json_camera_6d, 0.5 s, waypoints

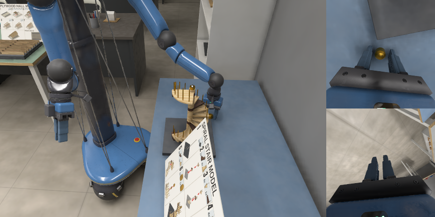R -344 97 747, -7 98 17, 73 16 -66, 16. L 257 39 1206, 2 77 64, -90 -27 35, 44. Base. Camera 1544, -2 -77 -64
{"right": {"position": [-0.344, 0.097, 0.747], "rotation": [0.681, -0.081, 0.728, 0.729, 0.164, -0.664], "gripper": 0.016}, "left": {"position": [0.257, 0.039, 1.206], "rotation": [-0.444, 0.576, -0.687, -0.896, -0.269, 0.354], "gripper": 0.044}, "base": [0.000, 0.000, 0.000]}

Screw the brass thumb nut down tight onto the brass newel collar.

{"right": {"position": [-0.344, 0.098, 0.747], "rotation": [0.683, -0.079, 0.726, 0.727, 0.163, -0.667], "gripper": 0.016}, "left": {"position": [0.258, 0.039, 1.205], "rotation": [-0.444, 0.575, -0.687, -0.896, -0.275, 0.349], "gripper": 0.000}, "base": [0.000, 0.000, 0.000]}
